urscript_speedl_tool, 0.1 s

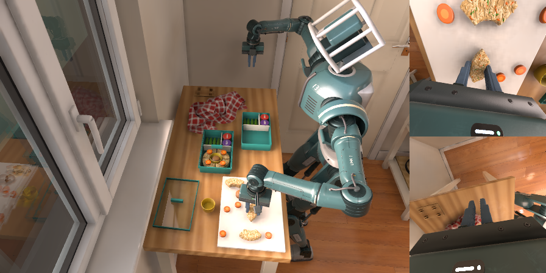R 225 945 1522, 1 100 0, 99 -1 -11, 13. L 155 1068 693, 0 100 0, -96 0 28, 32. Base. Camera 1099, -2 70 72, 100 3 0

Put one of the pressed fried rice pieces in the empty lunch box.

speedl(in_tool([0.000, 0.000, 0.000, 0.00, 0.00, 0.00]), a=5) # right
rq_move(226) # right
speedl(in_tool([0.000, 0.000, -0.100, 0.00, 0.00, 0.00]), a=5) # left
rq_move(186) # left
set_base([0.000, 0.000, 0.00])
